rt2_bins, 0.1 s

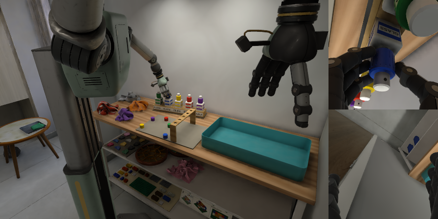R 516 -383 511, 0 0 -100, 0 100 0, 126, tips 0 -75 145, 23 74 147, 0 74 147, -23 74 147. L 295 722 143, 37 -8 -92, 16 99 -3, 31, tips 0 24 145, 23 -19 146, 0 -25 147, -23 -19 146. Base. Camera 289 -753 670, -2 91 -41, 100 0 -5

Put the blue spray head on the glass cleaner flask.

0 128 128 128 128 128 128 0 128 128 128 128 128 128 128 128 128 128 128 128 128 128 128 130 128 116 222 128 127 128 128 128 128 128 128 128 128 129 127 128 128 128
